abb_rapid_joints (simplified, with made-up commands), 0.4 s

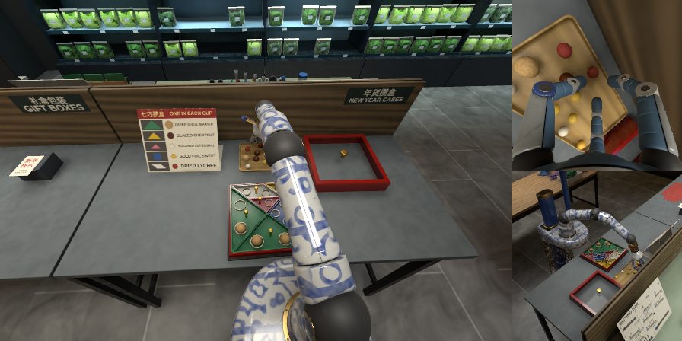R joints -13 64 -14 51 13 41 62, 793 80 84, 44 0 -90, 44 -87 22, 37, tips 0 -26 146, 23 14 146, -23 13 146. Torso joints 579. Base. Camera 18 147 750, 65 -3 -76, -5 -100 0
MoveAbsJ [-13.2,64.0,-14.1,50.6,12.5,40.6,62.4], v10, fine, tool0;
g_MoveTo 37.0;
Set_thumb [0.0,-26.3,145.9];
Set_index [23.0,13.5,146.3];
Set_middle [-22.9,13.5,146.3];
Set_torso [579.2];
Set_base [0.0,0.0,0.0];

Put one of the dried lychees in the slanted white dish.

MoveAbsJ [-12.2,71.8,-14.2,40.1,12.6,43.1,63.8], v150, fine, tool0;
g_MoveTo 29.8;
Set_thumb [0.0,-23.2,145.9];
Set_index [20.5,12.0,146.3];
Set_middle [-20.3,12.0,146.3];
Set_base [0.0,0.1,0.0];
